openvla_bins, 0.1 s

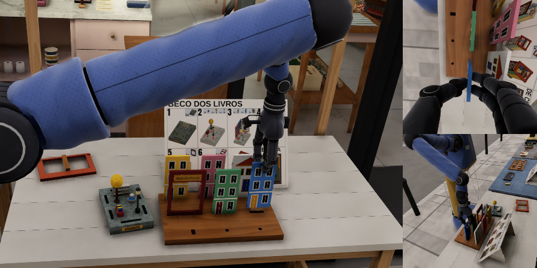R 185 87 1499, -8 87 49, -16 -50 85, 1, tips 0 -14 176, 15 10 178, -15 10 178. Base. Camera 993, 8 -87 -49

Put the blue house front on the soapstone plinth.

129 122 125 128 128 128 0 128 128 128 128 128 128 128 128 128 128 128 128
